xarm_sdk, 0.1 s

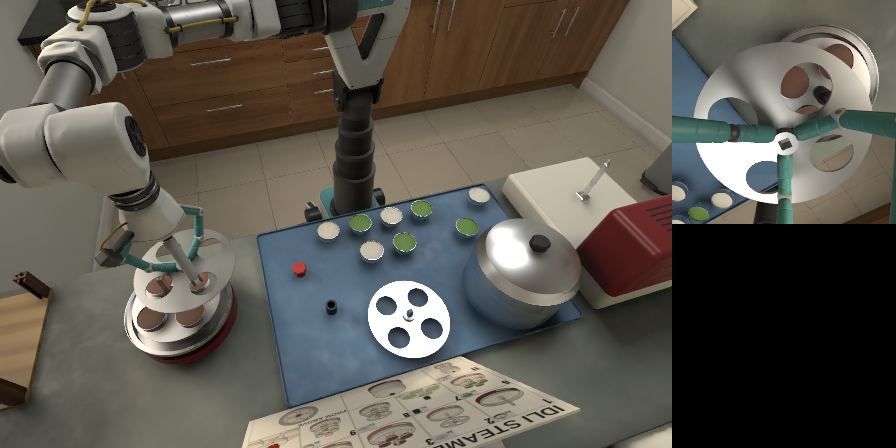R 527 -554 183, 0 0 -100, -94 -34 0, 18, tips 0 -14 166, 14 8 167, -14 9 167. Base. Camera 922 -424 734, -58 22 -79, 36 93 -1
arm.set_servo_cartesian([526.7, -553.7, 182.9, -179.8, 0.2, -69.9])
arm.set_gripper_position(90)
arm.move_thumb(0.0, -14.3, 165.9)
arm.move_index(13.8, 8.3, 167.5)
arm.move_middle(-13.8, 8.9, 167.3)
base.move(0.0, 0.0, 0.0)

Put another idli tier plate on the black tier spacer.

arm.set_servo_cartesian([504.9, -604.7, 176.2, -180.2, -0.3, -71.4])
arm.set_gripper_position(17)
arm.move_thumb(0.0, -7.3, 162.0)
arm.move_index(0.7, 1.9, 160.2)
arm.move_middle(-0.2, 4.0, 161.0)
base.move(0.0, 0.1, 0.0)
